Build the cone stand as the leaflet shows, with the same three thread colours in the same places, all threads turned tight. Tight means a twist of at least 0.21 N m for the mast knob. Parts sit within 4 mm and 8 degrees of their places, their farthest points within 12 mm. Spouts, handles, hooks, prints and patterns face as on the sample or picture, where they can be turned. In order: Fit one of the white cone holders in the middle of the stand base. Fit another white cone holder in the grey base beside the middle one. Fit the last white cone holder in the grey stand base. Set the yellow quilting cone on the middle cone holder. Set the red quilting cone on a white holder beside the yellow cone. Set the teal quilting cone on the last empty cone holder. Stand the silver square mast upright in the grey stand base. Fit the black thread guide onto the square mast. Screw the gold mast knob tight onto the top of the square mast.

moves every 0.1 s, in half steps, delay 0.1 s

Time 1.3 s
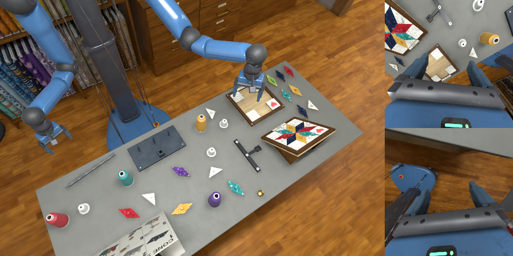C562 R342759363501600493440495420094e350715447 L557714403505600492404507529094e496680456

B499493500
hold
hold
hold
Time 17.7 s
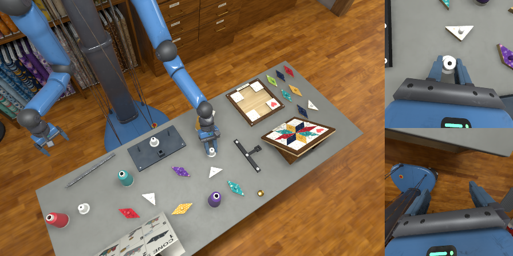C562 R339759362501600493440495420094e346715445 L524775362519580443405500469030e468697454

L500498500500500500492
L496482501
L490460503500502500500
L466446513500506500500
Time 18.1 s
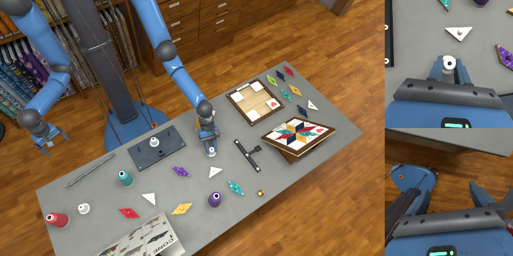C562 R340759362501600493440495420094e346715445 L523773362519580443405500469030e467698455

L437442526500508500500
L416452535500512500500
L407460540500514500500
L401466542500514500500
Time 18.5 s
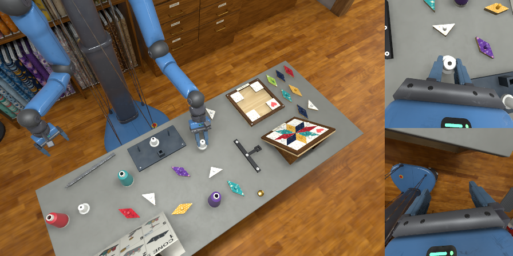C562 R339759362501600493440495420094e346715444 L509761368515580442403500476030e457707467

L401468540501514502500
L403468539501516502500
L403468539500516500500
L403472539500514500500
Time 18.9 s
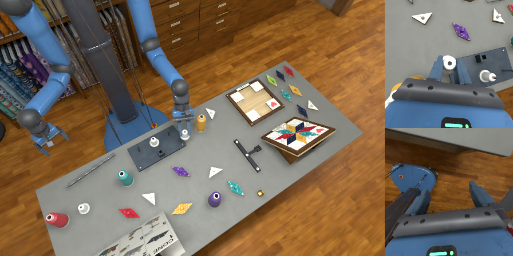C562 R339759362501600493440495420094e346715444 L487754377508580441401500487030e445713481

L409476538499514502500
L429494530499512502500
L453516519500508500500
L477518508
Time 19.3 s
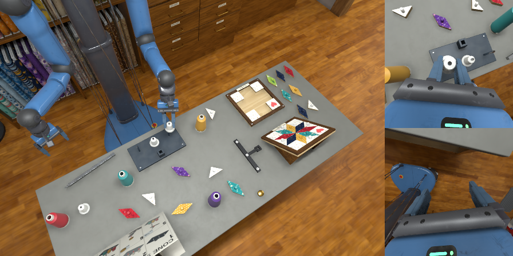C562 R339759362501600493440495420094e346715444 L470751385503580440400500495030e438715492

hold
L499502498
hold
hold
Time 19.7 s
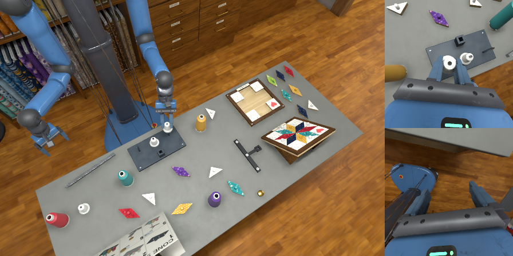C562 R340759362501600493440495420094e346715444 L468753385502580440400500496030e437715494

L499506502
L501516502
L501524502
L500530500
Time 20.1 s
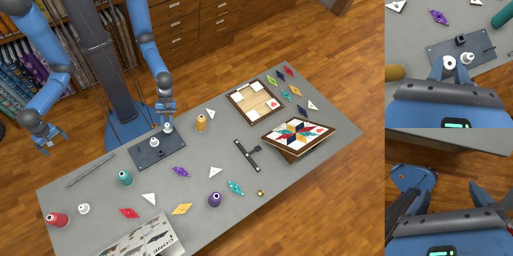C562 R339759362501600493440495420094e346715445 L468756386502580440400500496030e437715495

L500536500
L500542500
L501542502
L500540500
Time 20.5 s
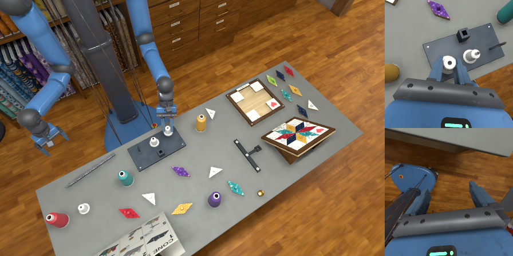C562 R339759362501600493440495420094e346715445 L468765386502580440400500496030e437715495

L500536500
L500528500
L500520500
L500516500
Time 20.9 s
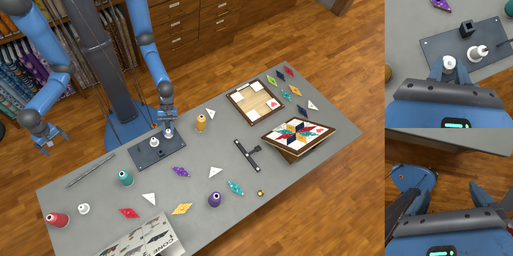C562 R339759362501600493440495420094e346715445 L468771386502580440400500496030e437715495

hold
hold
hold
R500500500500500500460 L498504501501500502514
hold
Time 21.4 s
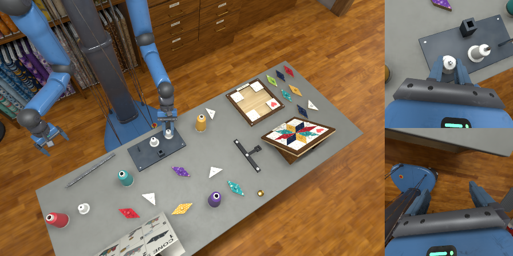C562 R339759362501600493440495420094e346715445 L468772386502580439400500496030e437715494

hold
L500504500502500499500
hold
hold
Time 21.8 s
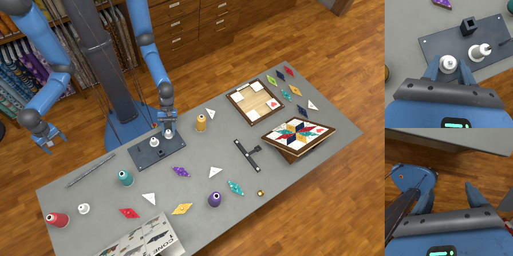C562 R339759362501600493440495420062e346715445 L468773385502580440400500496044e437715494

hold
hold
R506498492499502498500 L499490504
R517498471496506495500 L499468511
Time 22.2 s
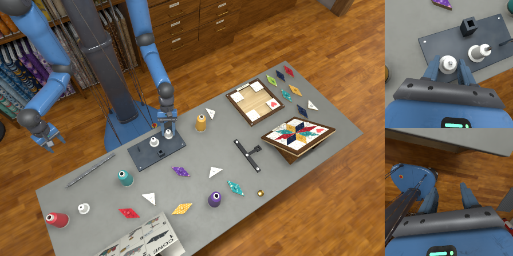C562 R340759362501600493440495420054e346715445 L468772386502580440400500496044e437715494

R529500448493508489500 L498444515
R543500428489512484500 L498426517
R551498415487516483500 L499424519
R554496410487516483500 L500436516
